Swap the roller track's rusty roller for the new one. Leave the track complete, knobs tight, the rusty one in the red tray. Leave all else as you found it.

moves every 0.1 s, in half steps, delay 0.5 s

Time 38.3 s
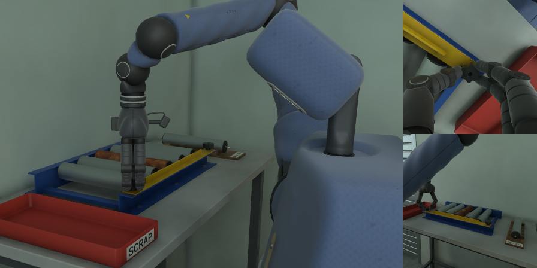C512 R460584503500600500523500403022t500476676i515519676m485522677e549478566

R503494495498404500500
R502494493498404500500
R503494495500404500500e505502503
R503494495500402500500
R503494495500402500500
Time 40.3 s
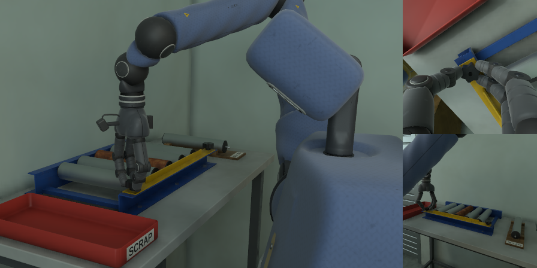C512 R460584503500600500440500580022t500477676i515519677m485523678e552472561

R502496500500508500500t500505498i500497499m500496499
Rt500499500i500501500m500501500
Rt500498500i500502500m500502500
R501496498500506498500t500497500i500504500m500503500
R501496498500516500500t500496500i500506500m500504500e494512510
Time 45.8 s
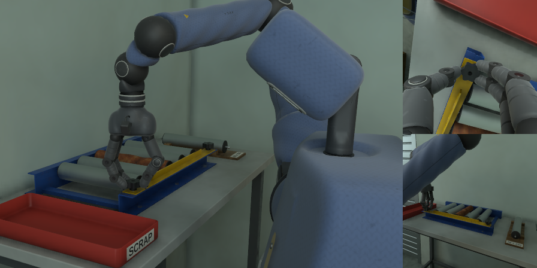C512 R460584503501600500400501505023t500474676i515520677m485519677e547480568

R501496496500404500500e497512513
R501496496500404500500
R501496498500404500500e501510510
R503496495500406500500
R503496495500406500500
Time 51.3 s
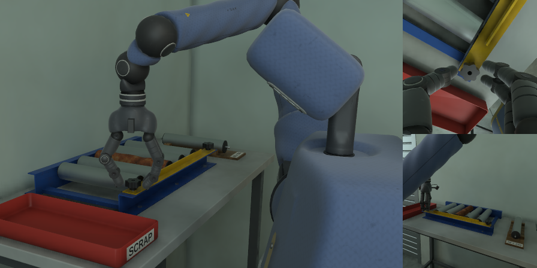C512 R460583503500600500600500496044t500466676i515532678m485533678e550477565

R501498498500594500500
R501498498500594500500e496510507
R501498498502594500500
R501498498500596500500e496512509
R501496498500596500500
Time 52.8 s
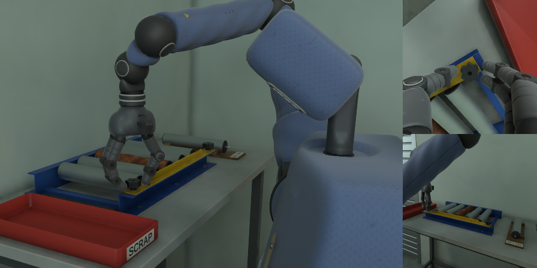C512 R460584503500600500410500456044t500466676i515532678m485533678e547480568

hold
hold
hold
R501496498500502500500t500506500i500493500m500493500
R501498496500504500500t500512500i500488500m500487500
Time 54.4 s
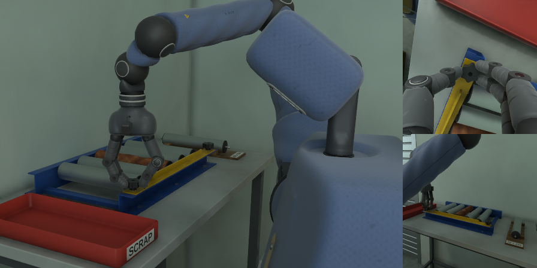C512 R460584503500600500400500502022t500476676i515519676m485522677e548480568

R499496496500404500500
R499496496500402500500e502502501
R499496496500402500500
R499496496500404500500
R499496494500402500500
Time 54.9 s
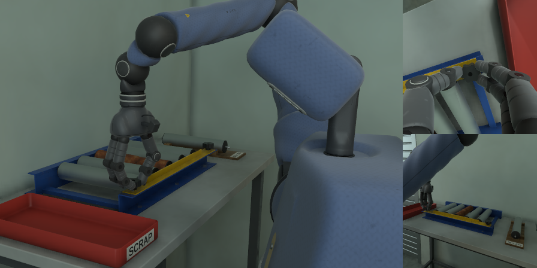C512 R460584503500600500434500425021t500476676i515518676m485522678e549478566

R500496494500404500500e505502505
R501496496500402500500
R501496496498402500500
R500496494500404500500
R500496494500404500500e503502503
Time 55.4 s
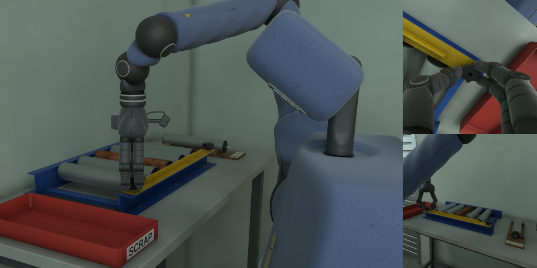C512 R460584503500600500516500401021t500476676i515518676m485522678e550477565

R502496493500404500500
R503496495498402500500
R503496495500404500500
R503496495500404500500e502500501
R503496495500404498500
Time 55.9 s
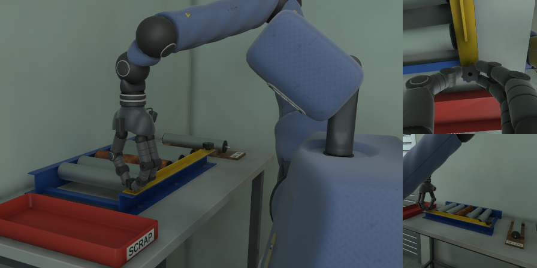C512 R460584503500600500587500451021t500476676i515518676m485522678e551475563

R505496495500402498500
R505496495500402500500e504502501
R505496497500404500500
R505496497500404500500
R505496497500402498500
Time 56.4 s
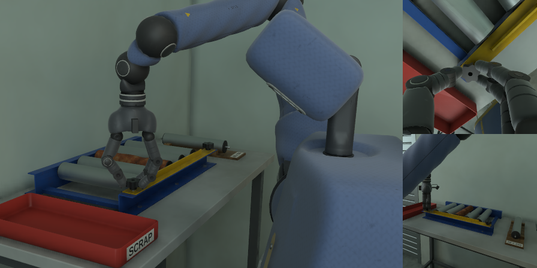C512 R459584503499600500593500536021t500476676i515518676m485522678e552474562

R504496499500402498500e504500501
R504496499500402500500
R504496499500404500500
R504496499500404500500
R504496499500406498500e502500501
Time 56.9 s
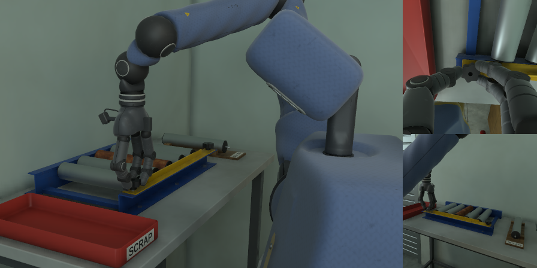C512 R459583503500600500539500592021t500476676i515518676m485522678e552472561

R502496500500436498500
R502496500500472500500
hold
hold
R502496500500504500500t500515494i500492497m500488496
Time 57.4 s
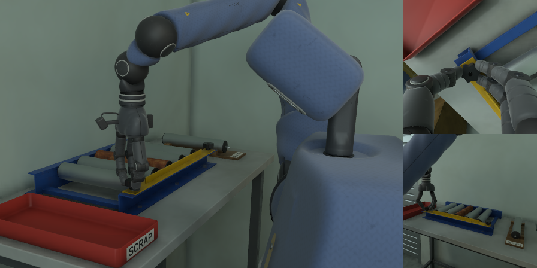C512 R460583503500600500446500584021t500476676i515518676m485522678e553471559

R502496500500508500500t500503499i500498499m500498499
Rt500499500i500501500m500501500
Rt500498500i500502500m500502500
R502498500500504500500t500497500i500504500m500503500
R502498500500514500500t500494500i500508500m500506500e495510512
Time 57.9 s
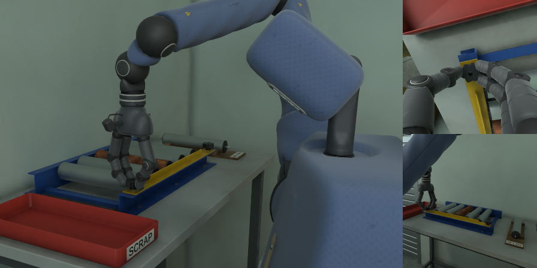C512 R460583503500600500424500565021t500476676i515518676m485522678e553471559

R502498500502546500500t500492500i500512501m500508500e482532534
R501498498500580500500t500495500m500506500
R501498498500596500500i500505501e493522520
R503496495500598500500
R501496496500598500500
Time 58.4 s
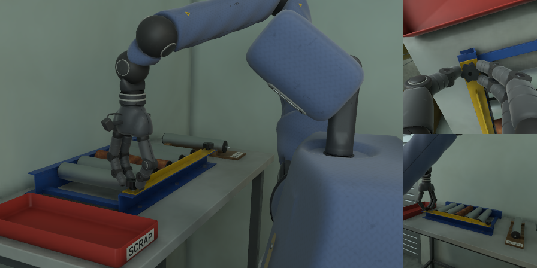C512 R460583503500600500426500567027t500473676i515521677m485525678e554471559

R501496498500598500500e496510509
R501498498502598500500
R501498498502600500500e497512511
R501498498500598500500
R501498498500598500500
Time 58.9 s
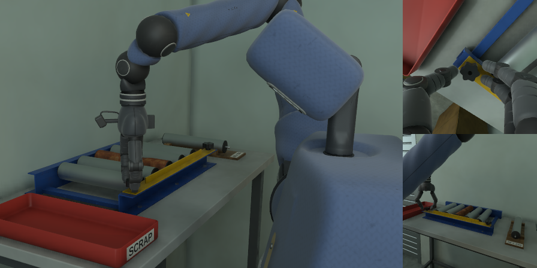C512 R460583503500600500477500597043t500466676i515532678m485532678e551476564

R501498498500598500500
R501498498502598500500e497510511
R501498498502596500500e500500502
R500496498500594502500
R501496498500594502500
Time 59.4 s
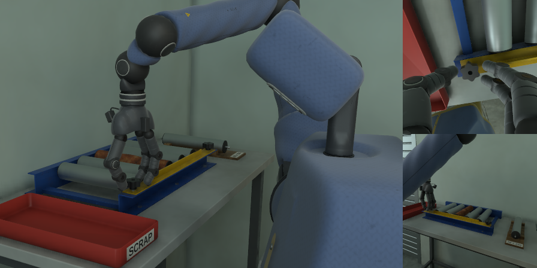C512 R460583503500600499570500571044t500466676i515533678m485533678e550477566

R503498497500596500500
R501498498500588500500
R500498498500552500500
R501498498500518500500
hold
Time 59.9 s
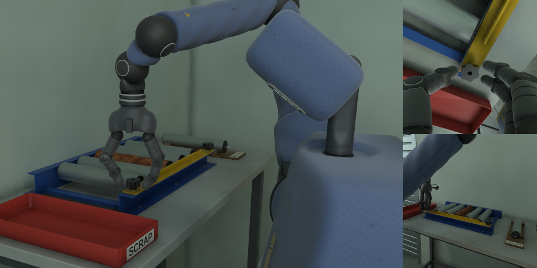C512 R460583503500600500599500489044t500466676i515533678m485533678e550477565

hold
R501496498502500500500t500505500i500495500m500494500
R500496500502502500500t500512500i500488500m500487500
Ri500488500m500487500
R501498498500498500500t500502499i500498499m500497499
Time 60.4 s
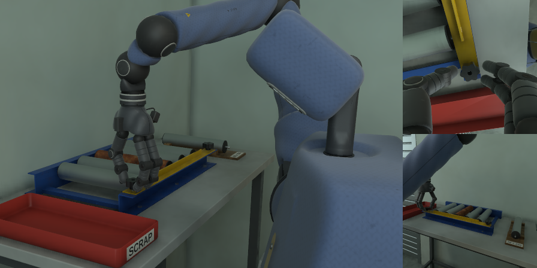C512 R460583503500600500576500435044t500466676i515533678m485533678e550477565

R503498497500494500500t500508496i500496498m500495497
R501498498500484500500t500518492i500489495m500488494
R501496498500454500500t500524490i500484494m500483493e502508508
R503496497500422500500i500487495m500484494
R503494495500406500500t500524491i500486496m500482494
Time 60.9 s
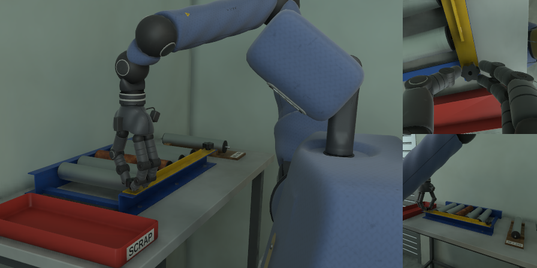C512 R460583503500600500575500434026t500474677i515523678m485523679e550477565

R503494495500404500500
R503494497500404500500e505502505
R503494497500402500500i500487495
R503494497500402500500
R503494497500404500500
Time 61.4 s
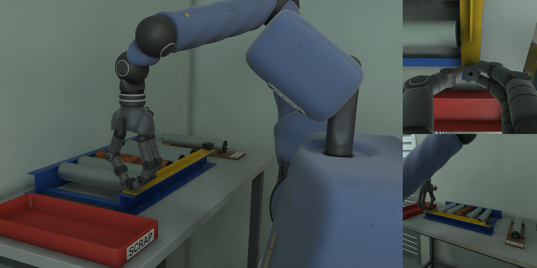C512 R460583503500600500593500462022t500476675i515519676m485522677e550477565

R504494499500402500500e507504502
R504492499500404500500
R504492499500404498500
R504492499500404498500
R502492500500404500500e505500503
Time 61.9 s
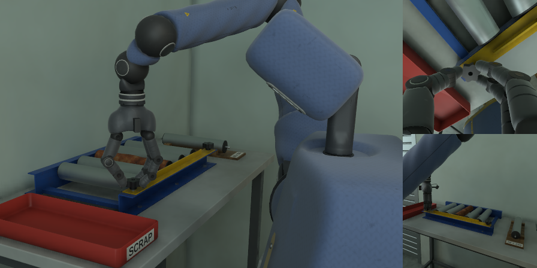C512 R459583503500600500588500548022t500476676i515519677m485522677e551475563

R502492500500404500500
R502492500500404500500
R502492500500402500500
R502490501500416500500e506500500
R502494500500452500500
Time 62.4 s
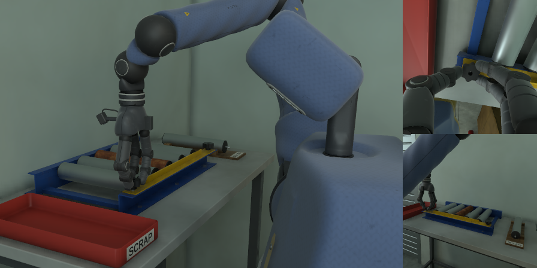C512 R460583503500600500526500596022t500476676i515519677m485522677e552473562

R500498500500484500500
hold
hold
R502492500
R500486500
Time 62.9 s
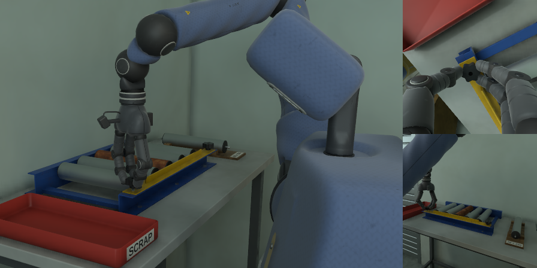C512 R460582503500600500438500578022t500476676i515519676m485522678e553472561

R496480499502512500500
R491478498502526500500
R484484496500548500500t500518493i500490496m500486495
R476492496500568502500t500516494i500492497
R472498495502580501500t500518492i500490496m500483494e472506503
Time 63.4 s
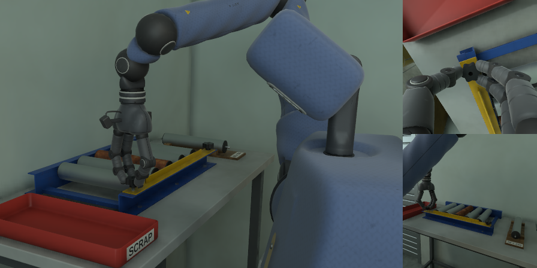C512 R460582503500600499432501573022t500476676i515519676m485522678e553472561

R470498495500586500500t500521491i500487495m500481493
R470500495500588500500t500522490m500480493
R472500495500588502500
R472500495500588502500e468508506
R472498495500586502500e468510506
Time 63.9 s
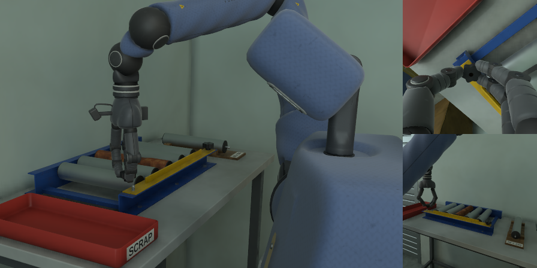C512 R455579503500600500467500594021t500477676i515519676m485523678e551470559

R470500495500586502500e468508504
R470500495500588502500e468510502
R472500495500588500500e468510502
R470500495500588500500e468510502
R470500495500588502500e468510502
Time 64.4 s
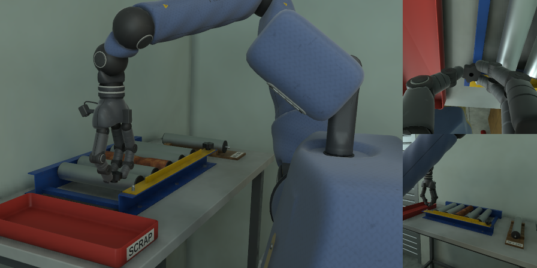C512 R448579502500600499539500592021t500478675i515519676m485523678e542471558

R472502495500584502500e470512503
R474514496500578502500e467516506
R479528497500568500500e463520509
R484544496500552500500e465526515
R489554497500536502500e468530519
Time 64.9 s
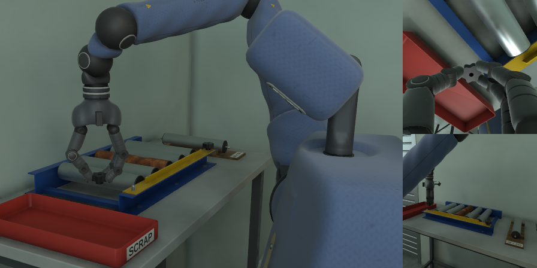C512 R439580502500600500596500526021t500478675i515519676m485523678e533472558

R495552497500520502500e473528517
R501544498
R503530497
R501522498500500500500t500516494i500490496m500483494
R501512498t500513495i500492497m500485495
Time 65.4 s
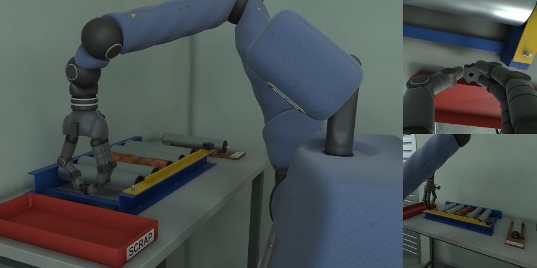C512 R433586501500600500595500469021t500478675i515519676m485523678e524476559

R501504498
R501502498t500515494i500491497
Rt500518493i500489496m500483494
R501502498t500521491i500487495m500481493
Rt500522491m500480493
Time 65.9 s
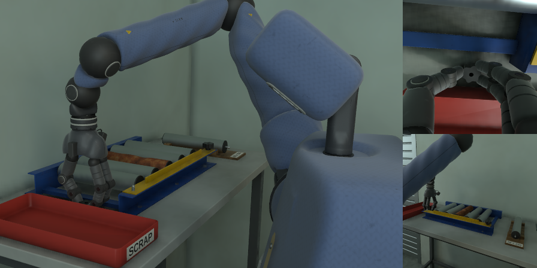C512 R432598501500600500592500460021t500478675i515519676m485523678e519480561

R501502498500500500500t500517494i500490497m500485495
R501500498t500506498i500497499m500495499
Rt500499500i500501500m500501500
Rt500498500i500502500m500502500
R501498498t500497500i500503500m500503500
R501492498t500496500i500504500m500504500
R503484497t500492500i500510501m500507500
R503466497
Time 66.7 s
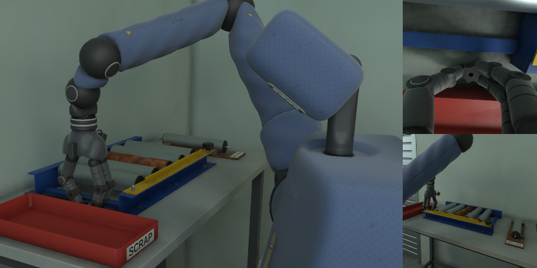C512 R432598501500600500592500460022t500477676i515519676m485523678e519481562

R504450499i500507501
R504434501t500498501i500504501e527484493
R509428504e531484492
R515426509e535482493
R522430513
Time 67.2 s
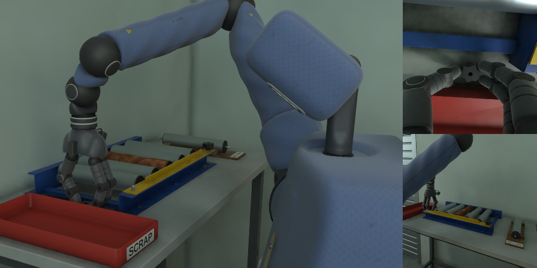C512 R432596501500600500592500460037t500469676i515527677m485530678e520480561

R539450523
R556470535
R571488546
R577496551502502500500
R582500554e578540546
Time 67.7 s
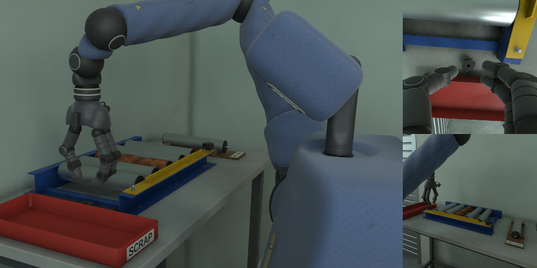C512 R434581502499600500592500460044t500466677i515532678m485533678e528475559

R581500552e576546547
R579502550
R571500546
R556500533e559520512
R536500522e546498493
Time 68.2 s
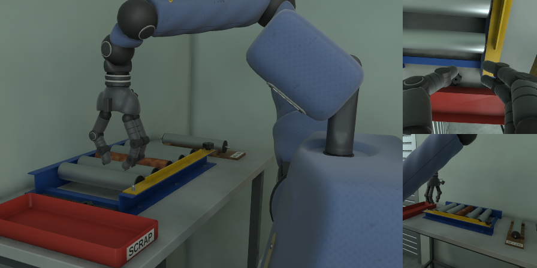C512 R451574514499600499591501460044t500466677i515532678m485533678e547477566

R518498508e524490490
hold
hold
hold
hold
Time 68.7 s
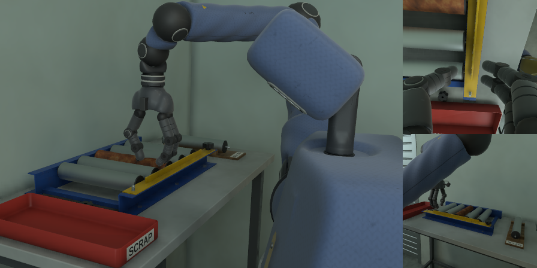C512 R468575526499600499591501460044t500466677i515532678m485533678e567488575

hold
R501500498t500509500i500492500m500492500e506500499
R501504498t500512500i500489500m500488500e509494494
R503510497t500513500i500489500m500488500e509494494
R503516497t500503499i500499500m500498500e509498496
R503520497t500511496i500492498m500492498e510500498
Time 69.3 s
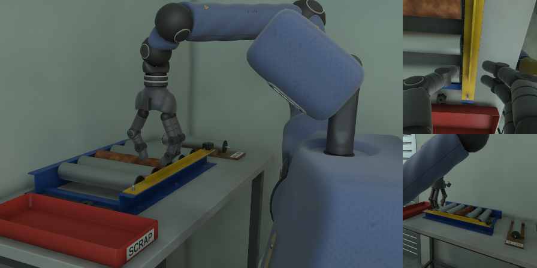C512 R470575527500600500591500460044t500466677i515532678m485533678e570486573

R503520497t500501500i500499500m500499500e508498498
R505518497t500509497i500493498m500493498e508496498
R505518497t500498502i500499501m500499501e507498496
R503516497t500503499i500497499m500497499e507496494
R501512498t500511496i500491497m500491497e507494494
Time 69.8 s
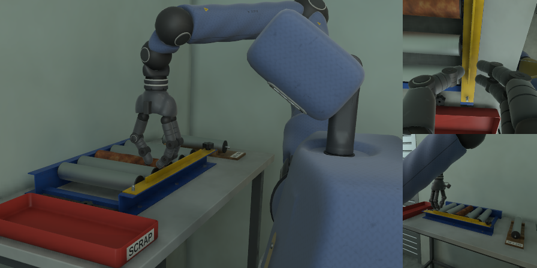C512 R471578527500600500591500460020t500479677i515522678m485521678e571484571

R501510498t500500501i500500501m500499500e504492493
R501512498t500500501i500500501m500500501e504494493
R503510497t500492503i500504502m500505502e504500499
R503504497t500493502
R503502497t500493502i500502501m500503501
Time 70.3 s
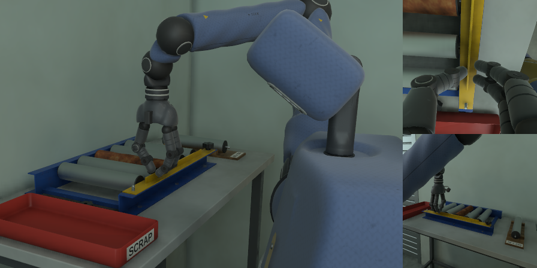C512 R471583527500600500591500460010t500484675i515517677m485517677e573481568

Rt500493502i500502501m500503501
Rt500494502i500502501
Rm500503501
Rt500495502i500503501
R500498498t500495503m500503502
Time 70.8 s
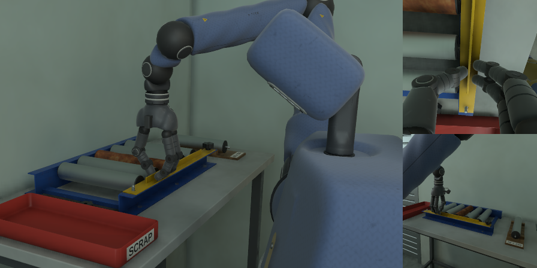C512 R471586527499600500591501460008t500484675i515515677m485515677e573479566

R498494499
R500494498t500496502
Rt500501499i500499500
R501496498t500503498m500499500
Rt500504498m500498499
Rt500506499i500496500m500493499
Ri500495500m500493499
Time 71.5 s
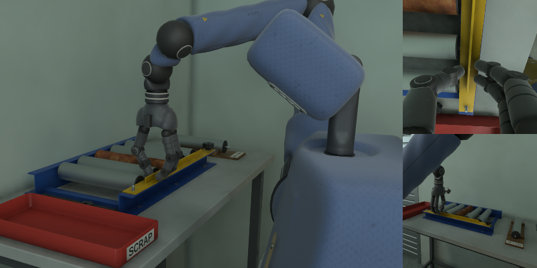C512 R471585527499600500591501460017t500478678i515518678m485518679e573478566

Rt500505500i500495500m500494500
Rt500505500i500494500m500494500
Rt500499500i500495500m500495500
Rt500501499i500499499m500499499
Rt500510495i500494496m500493496
Rt500520491i500487494m500486493
